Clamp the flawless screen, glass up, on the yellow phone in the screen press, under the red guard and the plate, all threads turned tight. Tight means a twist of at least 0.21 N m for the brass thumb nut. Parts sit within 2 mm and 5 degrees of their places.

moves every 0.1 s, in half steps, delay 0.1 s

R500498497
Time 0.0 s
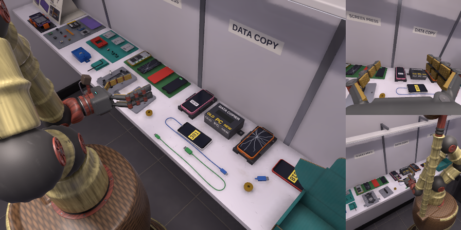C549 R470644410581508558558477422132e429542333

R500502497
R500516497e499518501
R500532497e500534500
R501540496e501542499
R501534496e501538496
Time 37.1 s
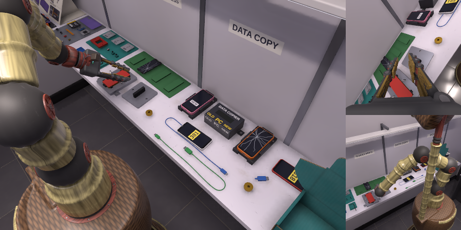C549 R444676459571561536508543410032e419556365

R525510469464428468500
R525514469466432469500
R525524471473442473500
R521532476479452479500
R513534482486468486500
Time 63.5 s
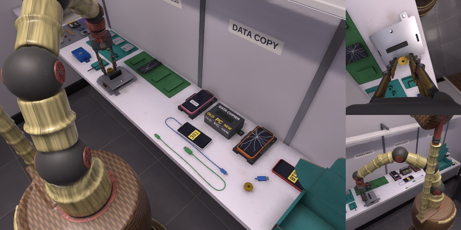C549 R418693493500600500420500441036e425565403

R500494497500380500500
R500496497500380500500
R499496499501380501500
R500496497501380501500
R500496497501380501500
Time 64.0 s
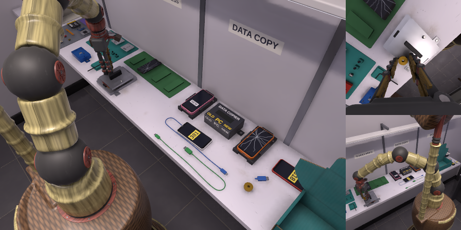C549 R418693493500600500516500401036e425565404

R500496497500380500500
R500496497500382500500
R500496497501390501486
R500496497501428501500
R501496496500472500500
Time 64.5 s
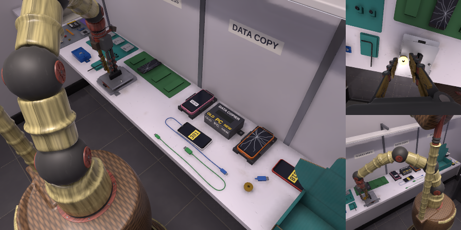C549 R418693493500600500593500463036e425565404

hold
hold
hold
hold
hold
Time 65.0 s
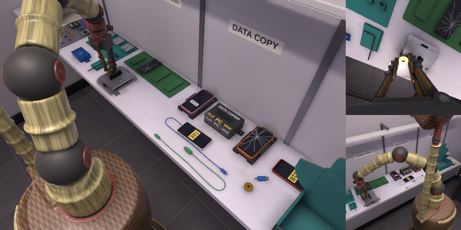C549 R418693493500600500595500468028e425565404

R501496496500500500493
R501496496500500500504
hold
hold
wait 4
R501496496500548500500
